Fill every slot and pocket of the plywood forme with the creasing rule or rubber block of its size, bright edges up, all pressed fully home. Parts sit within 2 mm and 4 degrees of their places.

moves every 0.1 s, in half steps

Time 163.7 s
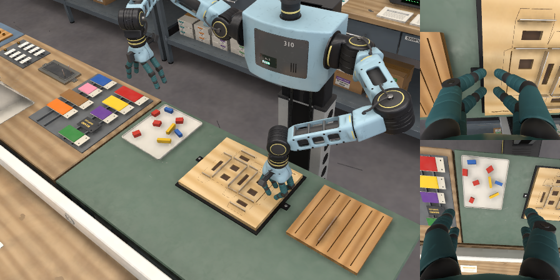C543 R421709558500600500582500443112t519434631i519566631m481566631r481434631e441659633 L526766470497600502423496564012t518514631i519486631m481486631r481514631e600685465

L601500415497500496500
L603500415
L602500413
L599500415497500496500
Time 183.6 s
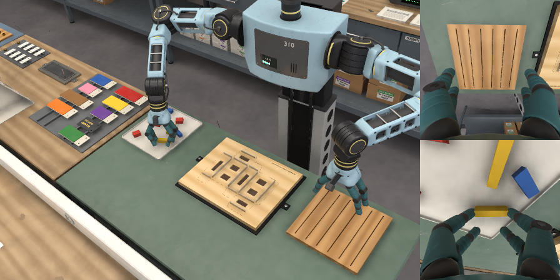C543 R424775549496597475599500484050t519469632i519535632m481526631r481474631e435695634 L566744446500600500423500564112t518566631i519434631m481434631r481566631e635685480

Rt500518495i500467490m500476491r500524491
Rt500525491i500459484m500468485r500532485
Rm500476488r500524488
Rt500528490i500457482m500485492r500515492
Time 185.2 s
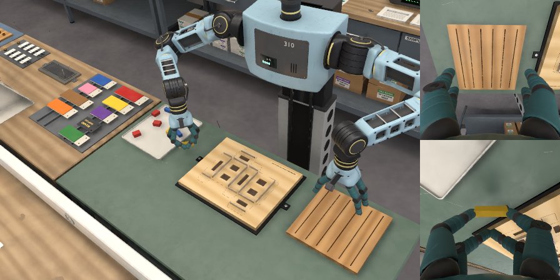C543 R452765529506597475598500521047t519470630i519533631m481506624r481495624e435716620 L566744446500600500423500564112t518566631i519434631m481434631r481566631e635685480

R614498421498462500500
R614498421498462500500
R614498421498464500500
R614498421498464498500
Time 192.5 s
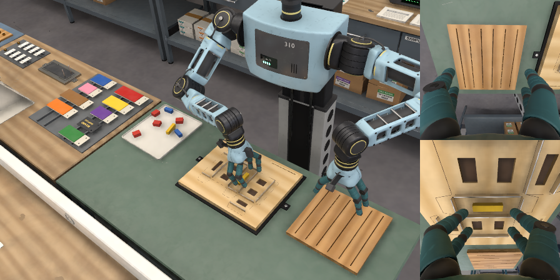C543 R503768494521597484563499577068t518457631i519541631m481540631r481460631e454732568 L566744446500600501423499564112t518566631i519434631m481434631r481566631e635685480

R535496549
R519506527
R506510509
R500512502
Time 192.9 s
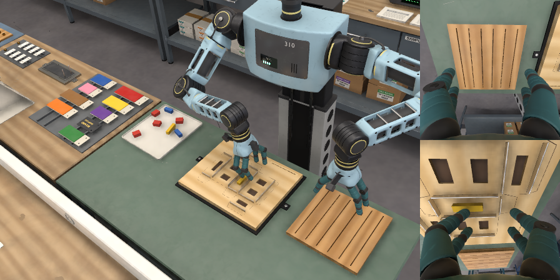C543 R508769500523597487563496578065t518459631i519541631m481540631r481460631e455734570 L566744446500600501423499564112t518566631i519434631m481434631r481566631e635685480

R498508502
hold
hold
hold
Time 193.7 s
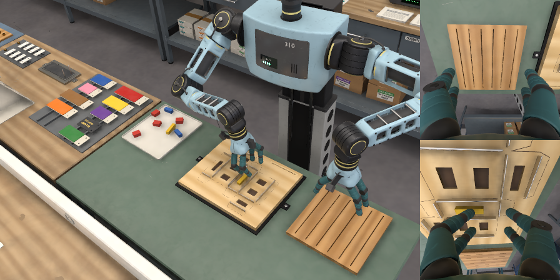C543 R504767503523596488561495579046t518469631i519532631m481532631r481468631e452733572 L566744445500600501423499564112t518566631i519434631m481434631r481566631e635685480

R420494573498490500500t500503499i500495499m500495499r500505499
R408498586500490500500t500511498i500483496m500483496r500517496
R398500591500488500500t500504499i500494499m500495499r500505499
R397500592500488502500t500512497i500483495m500483495r500517495
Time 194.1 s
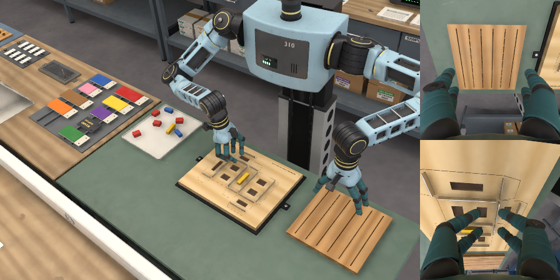C543 R489766516524596488556497583024t518479630i519519629m481519629r481481629e442730589 L566744446500600501423499564112t518566631i519434631m481434631r481566631e635685480

R397500592500488502500t500497502i500504502m500504502r500495502
R397500594500488502500t500496502r500494502
R397500594500488500500
R397500594500488500500
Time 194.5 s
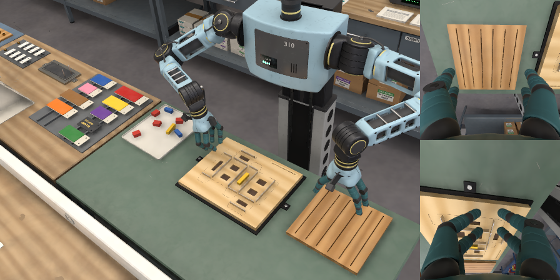C543 R471766532524596489550498587028t518477631i519521631m481521631r481478631e435719611 L566744446500600501423499564112t518566631i519434631m481434631r481566631e635685480

R397500592500490500500
R397500592500490502500
R396498590500490502500
R397498592500488502500
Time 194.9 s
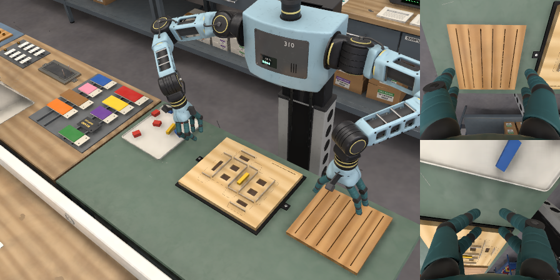C543 R453766548524596490544498590030t518477631i519523631m481523631r481477631e433701629 L566744446500600501423499564112t518566631i519434631m481434631r481566631e635685480

R397498592500488500500
R397498592498488500500
R398498591498490502500
R400500589498490502500
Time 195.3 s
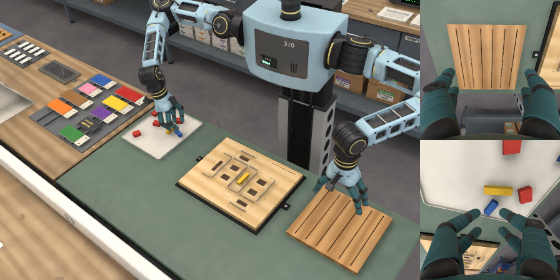C543 R435766564525596491538499593030t518477631i519523631m481523631r481477631e437682638 L566744446500600501423499564112t518566631i519434631m481434631r481566631e635685480

R412500579500490502500
R426504566500488502500
R448510548500490502500
R465516533500492502500
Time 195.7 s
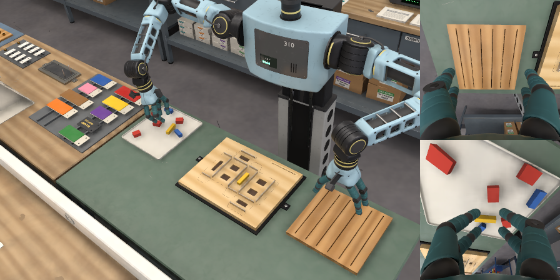C543 R421767576525596492532500595030t518477631i519523631m481523631r481477631e439676640 L566744446500600501423500564112t518566631i519434631m481434631r481566631e635685480

R485514519
hold
hold
hold
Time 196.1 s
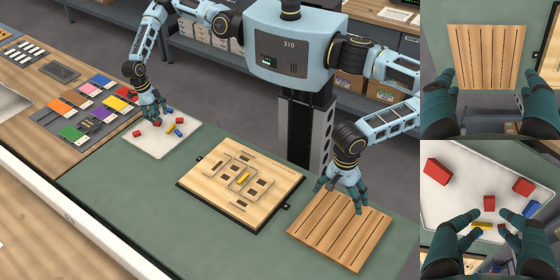C543 R419769579525597492530500595030t518477631i519523631m481523631r481477631e439676640 L566744446500600500423500564112t518566631i519434631m481434631r481566631e635685480

hold
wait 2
R504498499
hold
hold
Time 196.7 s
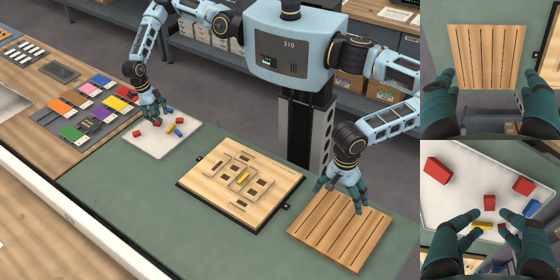C543 R419769578525597492530500595030t518477631i519523631m481523631r481477631e439676640 L566744446500600500423500564112t518566631i519434631m481434631r481566631e635685480

hold
R500512500
R500526500
R500534500
R502534502
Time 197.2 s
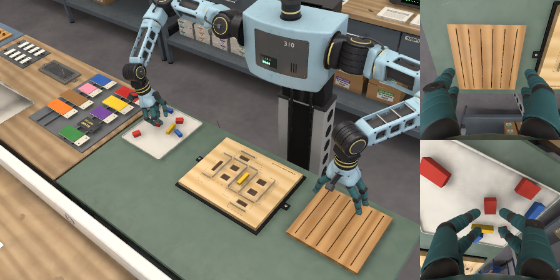C543 R419772578525597492530500595030t518477631i519523631m481523631r481477631e438679639 L566744446500600500423500564112t518566631i519434631m481434631r481566631e635685480

R502522502
hold
hold
hold
Rt500506500i500495500m500495500r500505500
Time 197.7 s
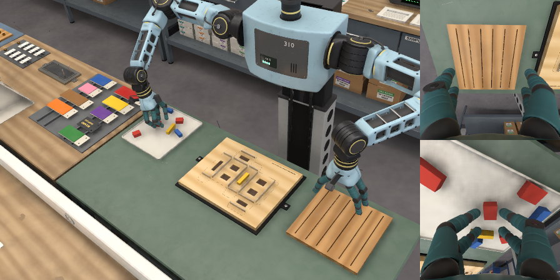C543 R419775578525597492530500595030t518477631i519523631m481523631r481477631e437681639 L566744446500600500423500564112t518566631i519434631m481434631r481566631e635685480

hold
Rt500506500i500495500m500495500
Rt500506500i500495500m500495500r500505500
Rt500503500i500494500m500495500r500505500
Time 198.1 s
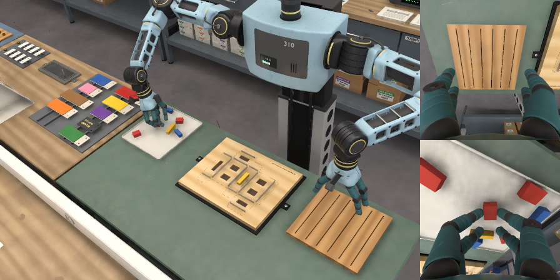C543 R419775578525597492530500595020t518483632i519519631m481518631r481482631e437681639 L566744446500600500423500564112t518566631i519434631m481434631r481566631e635685480

Rt500500499i500499499m500495500
Rt500500499i500500499m500495500r500505500
Rm500495500r500505500
Rm500495500
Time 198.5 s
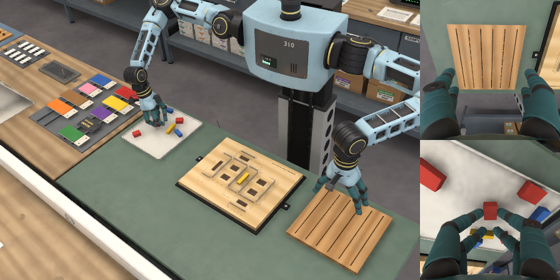C543 R419775578525597492530500595020t518483631i519519631m481512631r481487631e438681639 L566744446500600500423500564112t518566631i519434631m481434631r481566631e635685480

Rm500495500r500505500
Rm500495500r500505500
Rm500495500r500505500
Rr500505500
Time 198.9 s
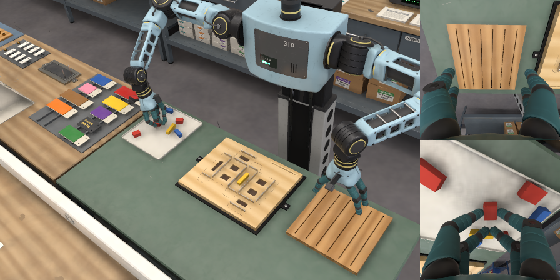C543 R419775578525597492530500595020t518483631i519519631m481507631r481492631e437681639 L566744446500600500423500564112t518566631i519434631m481434631r481566631e635685480

Rt500509497i500487495m500488494r500511494
Rt500517492i500474488m500476485r500523485
Rt500523488i500465480m500468475r500532476
Rm500469477r500531478
Rt500521490
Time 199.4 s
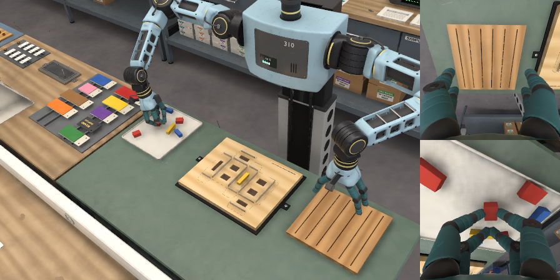C543 R419775578525597492530500595015t518486629i519517630m481504630r481495630e437681639 L566744446500600500423500564112t518566631i519434631m481434631r481566631e635685480

hold
Ri500465480
R502490502
R502476502
R506462497
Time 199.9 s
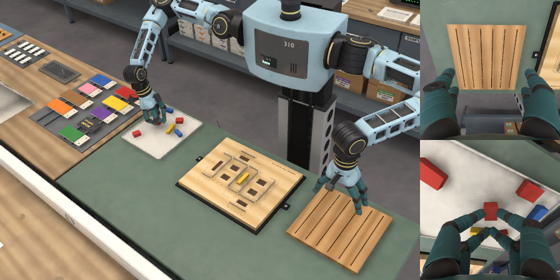C543 R419773578524597492530500595015t518486629i519517630m481504630r481495630e438680639 L566744446500600500423500564112t518566631i519434631m481434631r481566631e635685480

R514458487500502500500
R529458470500506500500
R546464451500508498500
R565474430500510498500
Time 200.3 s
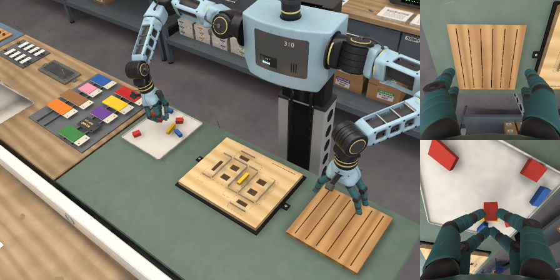C543 R424766572524597492533500594015t518486629i519517630m481504630r481495630e439677639 L566744446500600500423500564112t518566631i519434631m481434631r481566631e635685480

R582486412500510498500
R590494403498510500500
R596498400498510500500
R595498398498510500500
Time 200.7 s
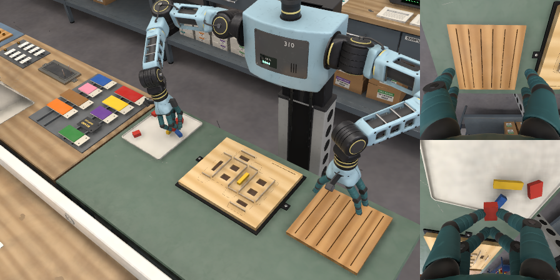C543 R440765555524597490539500592015t518486629i519517630m481504630r481495630e435690635 L566744446500600500423500564112t518566631i519434631m481434631r481566631e634685480

R597498397500512500500
R597498395500512500500e492622412
R595500396500510500500
R595498396498510500500
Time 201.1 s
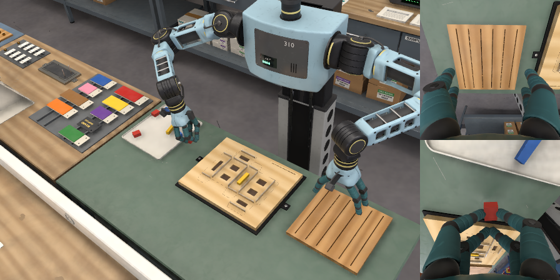C543 R456765536523597489545499589015t518486629i519517630m481504630r481495630e433711621 L566744446500600500423500564112t518566631i519434631m481434631r481566631e635685480

R595498398498510500500
R598498399498510500500
R596498400498510500500
R596498400498510500500
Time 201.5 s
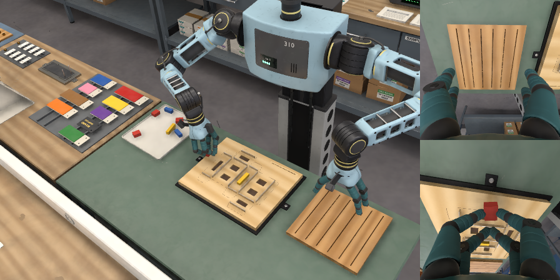C543 R473765518522597488551500586015t518486629i519517630m481504630r481495630e437725599 L566744446500600500423500564112t518566631i519434631m481434631r481566631e635685480

R596498400498510500500
R596500400498510500500
R596500400498512498500
R594500400498512498500
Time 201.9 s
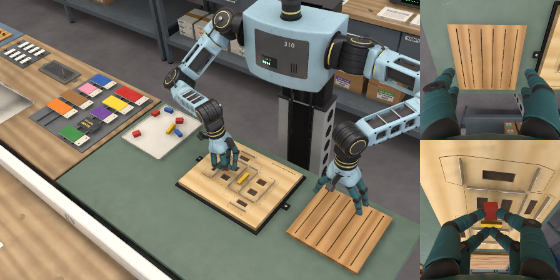C543 R490765499521597486556499583015t518486629i519517630m481504630r481495630e446730577 L566744446500600500423500564112t518566631i519434631m481434631r481566631e635685480

R594498400498510498500
R587498407498510500500
R575500420496510501500
R556506439496510501500
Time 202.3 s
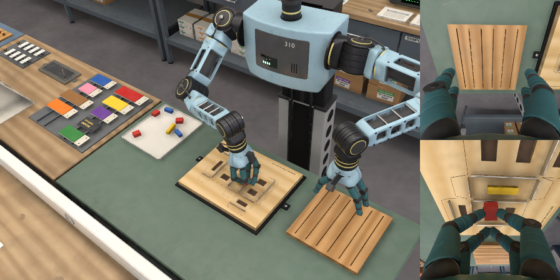C543 R505765482520597485561499579015t518486629i519517630m481504630r481495630e459728559 L566744445500600501423499564112t518566631i519434631m481434631r481566631e635685480

R537514459496510501500
R520516478
R509512492498504498500
hold
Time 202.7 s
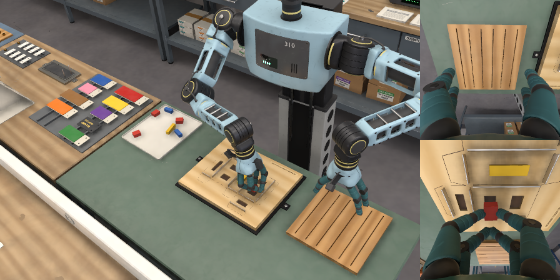C543 R509767478520597484564500577015t518486629i519517630m481504630r481495630e464727554 L566744446500600501423499564112t518566631i519434631m481434631r481566631e635684480

hold
hold
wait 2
R497500505t500520491i500465479
hold
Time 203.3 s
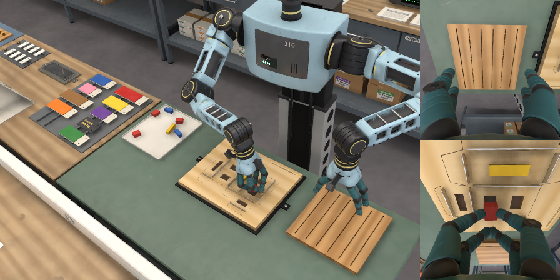C543 R509767478520597483564500577015t518486629i519517630m481504630r481495630e464728555 L566744446500600501423499564112t518566631i519434631m481434631r481566631e635685480

hold
hold
R498498502
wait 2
R497508505502500500500
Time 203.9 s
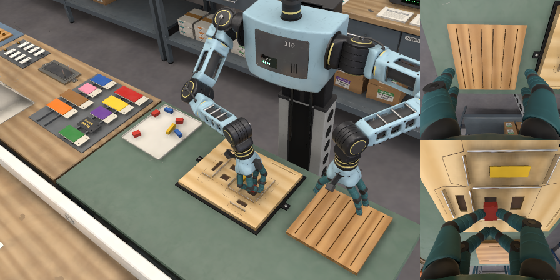C543 R508767478520597483564500577015t518486630i519517630m481504630r481495630e464728555 L566744446500600501423499564112t518566631i519434631m481434631r481566631e635685480

R495518505504500497500
R495520505
R498514502
R502508500
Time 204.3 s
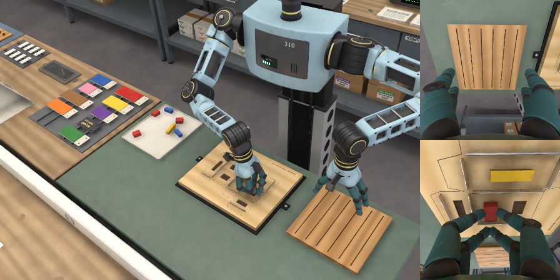C543 R508770478521597485564498577015t518486630i519517630m481504630r481495630e464728555 L566744446500600501423499564112t518566631i519434631m481434631r481566631e635685480

hold
R502504502
R502504502
R500504502
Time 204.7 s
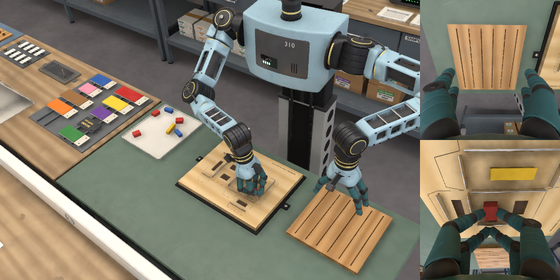C543 R508771478521597485564498577015t518486630i519517630m481504630r481495630e464728555 L566744446500600501423499564112t518566631i519434631m481434631r481566631e635685480

R498504502
hold
hold
hold
Rt500510496i500480492m500483490r500517491
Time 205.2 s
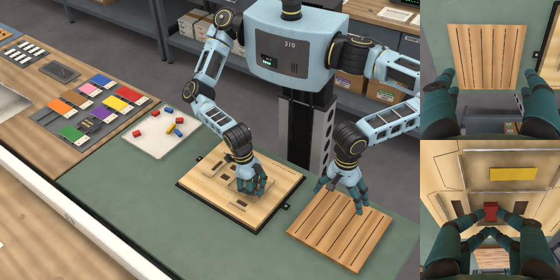C543 R508772478521597485564498577015t518486630i519517630m481504630r481495630e464729555 L566744446500600501423499564112t518566631i519434631m481434631r481566631e635684480

Rt500499500i500499500m500501500r500501500
Rt500498500i500502500m500502500r500498500
Rt500496500i500504500m500504500r500496500
Rt500490501i500509500m500514500r500485500
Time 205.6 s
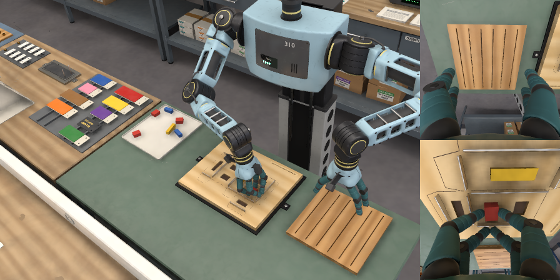C543 R508772478521597485564498577021t518484630i519521631m481507631r481492630e464729555 L566744446500600501423499564112t518566631i519434631m481434631r481566631e635685480

Rt500490501i500510500m500516500r500484500
R501498504t500495501i500507500m500514500
Rt501497501i500499500m500508500
Rt501497501i500496500
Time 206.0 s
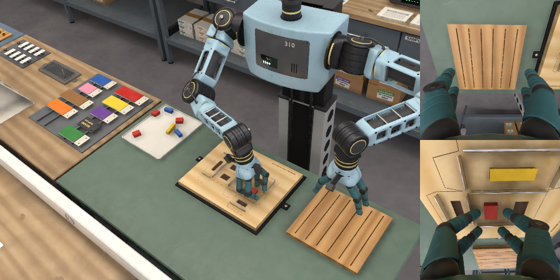C543 R508772478521597485564498577036t518477631i519529631m481523631r481477631e464729555 L566744446500600501423499564112t518566631i519434631m481434631r481566631e635685480

Rr500498500
hold
Rt500497501
Rt500496501
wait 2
R501486506t500496501
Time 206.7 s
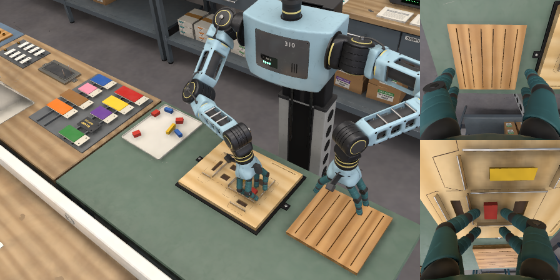C543 R508772478521597485564498577032t519477631i519525631m481524631r481476631e464729555 L566744446500600501423499564112t518566631i519434631m481434631r481566631e635684480

R504472511498498500500
R514472524502498498500
R524482534505496495500t500501499e503510506
R522496531t500502499
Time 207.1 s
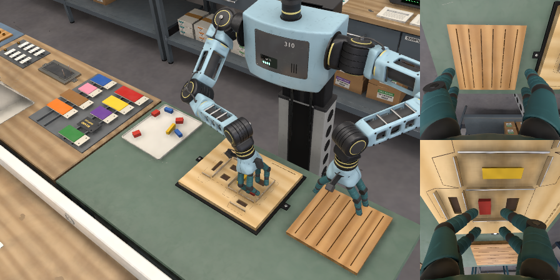C543 R510768481522597486563497577035t519473632i519525631m481524631r481476631e464729556 L566744446500600501423499564112t518566631i519434631m481434631r481566631e635685480

R513504516
R503510506t500501500
R500512502
hold
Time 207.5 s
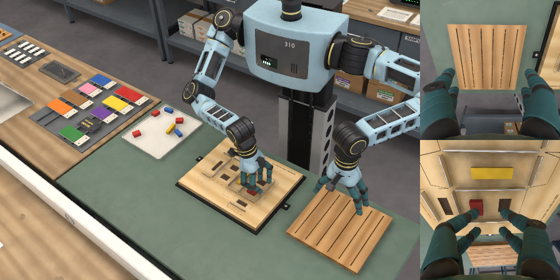C543 R512769483523596487562495578033t519475631i519525631m481524631r481476631e464730557 L566744446500600501423499564112t518566631i519434631m481434631r481566631e635685480

R499506504
hold
hold
R490490510502496500500t500502500i500496499m500497499r500503500
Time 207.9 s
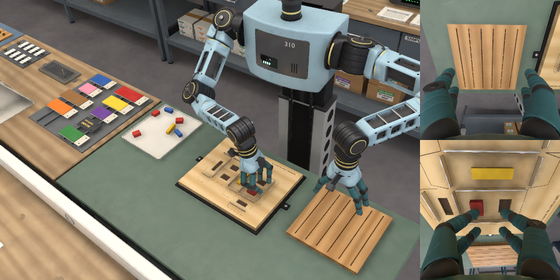C543 R512769483523597487562496578033t518475631i519525631m481524631r481476631e464730557 L566744446500600501423499564112t518566631i519434631m481434631r481566631e635685480

R479478518502490498500t500505499i500490498m500491498r500508498
R457476534500482498500t500510497i500484495m500485495r500515496
R438482550498476498500t500499501i500502501m500502501r500499501
R414492566498472500500t500496501
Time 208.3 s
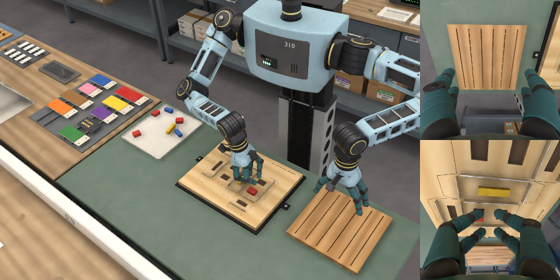C543 R504766489524596489553496584020t518480630i519516629m481516629r481483629e459730561 L566744446500600501423499564112t518566631i519434631m481434631r481566631e635685480

R400496577500470500500
R393500582500470500500
R391500583500470500500i500502500r500498500
R391500583500470500500e444486587
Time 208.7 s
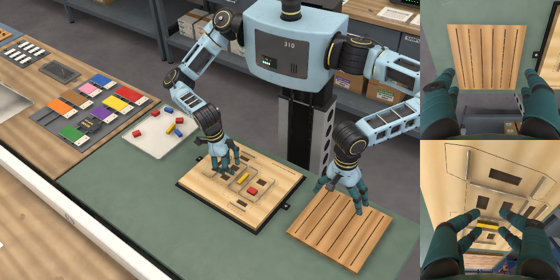C543 R486766503526596492537497593031t518476631i519523631m481523631r481477631e446729575 L566744446500600501423499564112t518566631i519434631m481434631r481566631e635685480

R391500583500470500500
R391500584502472502500
R391500584500472502500
R391500584500470500500
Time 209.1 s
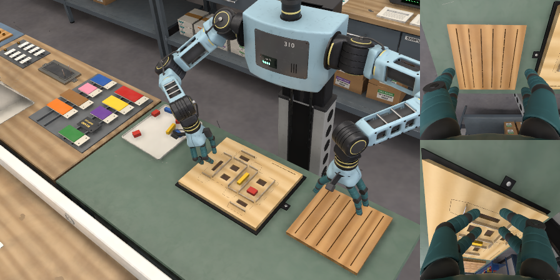C543 R467766517526597496521498598031t518476631i519524631m481523631r481477631e438724591 L566744446500600501423499564112t518566631i519434631m481434631r481566631e635685480

R391500583500470500500
R391500583500470500500
R391498583500472500500
R391500583500472500500
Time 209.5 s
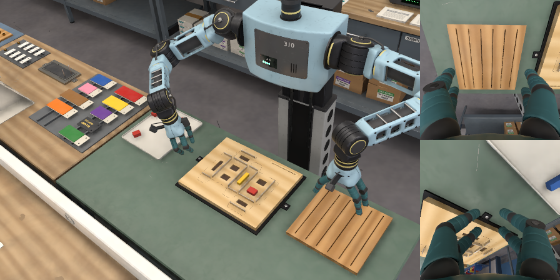C543 R447766532527596501503499600031t518476631i519524631m481523631r481477631e433717606 L566744446500600501423499564112t518566631i519434631m481434631r481566631e635685480

R391500583500472502500
R393500582500470502500
R393498582500470502500
R393498582500470500500
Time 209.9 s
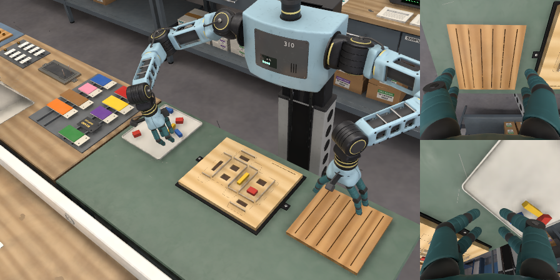C543 R428766546526597505485499599031t518476631i519524631m481523631r481477631e431709617 L566744446500600501423499564112t518566631i519434631m481434631r481566631e635685480

R393498582498472500500
R395500582498472500500
R397500581498470500500
R409500571500470502500
